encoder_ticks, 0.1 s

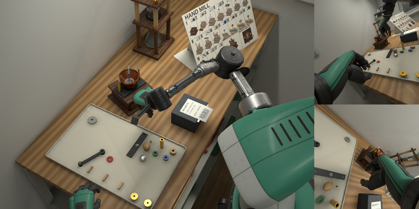R joints 118 60 -91 119 63 -107 80, 501 -272 990, -9 -19 -98, 84 -54 3, 17, tips 15 24 125, 16 69 125, 6 43 74, -10 41 66, -21 39 59. L joints 66 47 -42 94 114 -57 -35, 564 85 968, 1 -55 -83, -41 76 -51, 16, tips 15 -32 124, 21 -62 125, 4 -62 125, -13 -63 122, -28 -65 109. Torso joints 177. Base. Camera 256 473 2004, 16 -61 -78, -97 -25 -1
3387,2728,1015,3405,2768,832,2961,17,15,24,125,16,69,125,6,43,74,-10,41,66,-21,39,59,2796,2587,1565,3116,3346,1394,1649,16,15,-32,124,21,-62,125,4,-62,125,-13,-63,122,-28,-65,109,177,0,0,2048

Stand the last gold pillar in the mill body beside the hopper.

3395,2709,989,3494,2802,794,3059,17,15,24,125,16,69,125,6,43,73,-10,41,66,-22,39,59,2796,2587,1565,3117,3345,1394,1649,16,15,-31,124,21,-62,125,4,-63,125,-13,-63,122,-28,-64,109,177,0,0,2048
